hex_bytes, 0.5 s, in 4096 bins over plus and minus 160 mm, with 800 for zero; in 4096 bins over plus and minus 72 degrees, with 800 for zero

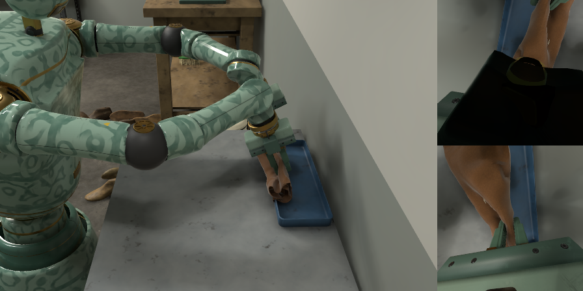R 159 633 884, 38 92 0, 92 -38 3, 17. L 163 607 1022, 48 88 0, -88 48 -4, 3. Base. Camera 704, 0 54 84, 100 0 0

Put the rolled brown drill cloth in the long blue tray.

8048E69907FA7FF800EEB7F9774A57808801802F95800800800
